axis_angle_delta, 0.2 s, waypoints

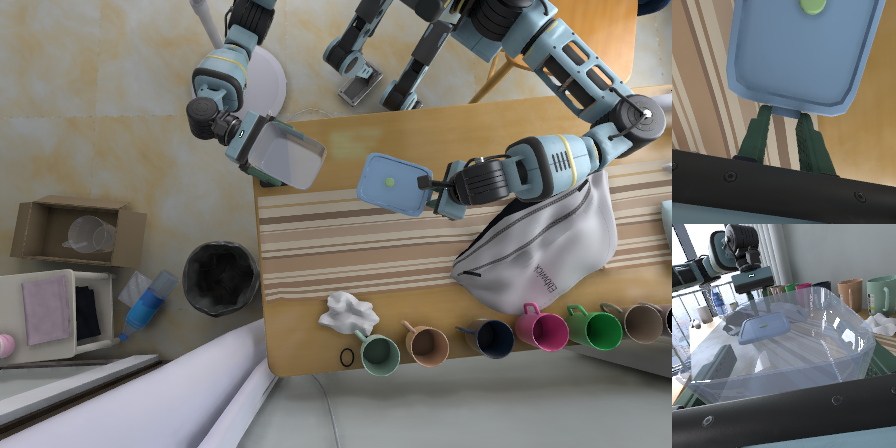R 580 88 892, -22 98 5, 98 22 0, 103. L 434 387 848, 9 -22 -97, -94 -35 0, 27. Camera 732 340 1861, -11 -8 -99, -63 78 0

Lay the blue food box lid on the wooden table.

right position: 0.0 0.0 0.0; rotation: 0.91 0.42 0.06 0.1; gripper: 9.3
left position: -1.4 0.9 -3.6; rotation: 0.31 0.27 0.91 1.2; gripper: 0.0
